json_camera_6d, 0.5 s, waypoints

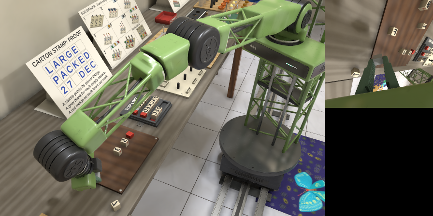R -192 202 889, 15 39 91, -16 -90 41, 22. Base. Camera 1611, 0 -77 -64
{"arm": {"position": [-0.192, 0.202, 0.889], "rotation": [-0.976, 0.206, 0.070, -0.159, -0.896, 0.415], "gripper": 0.022}, "base": [0.000, 0.000, 0.000]}

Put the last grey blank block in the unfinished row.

{"arm": {"position": [-0.192, 0.192, 0.880], "rotation": [-0.976, 0.207, 0.071, -0.160, -0.896, 0.413], "gripper": 0.011}, "base": [0.000, 0.000, 0.000]}
